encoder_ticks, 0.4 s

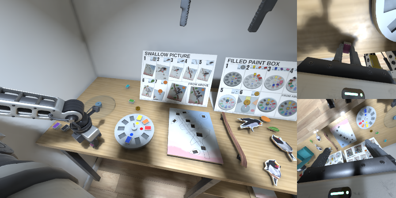R joints 147 -4 -121 60 -26 98 -129, 402 29 475, 0 0 -100, 0 100 0, 110. L joints 9 95 -50 130 -115 56 40, 242 366 21, 1 0 -100, -10 -100 0, 21. Torso joints 430. Base. Head 25 42. Camera 116 35 510, 67 32 -67, 42 -91 0
3723,2007,671,2734,1751,3159,584,110,2152,3125,1481,3526,735,2689,2498,21,430,0,0,2048,2333,2526

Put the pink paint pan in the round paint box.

3724,2008,671,2735,1751,3159,584,110,2165,3154,1494,3548,769,2697,2488,0,430,0,0,2048,2333,2526
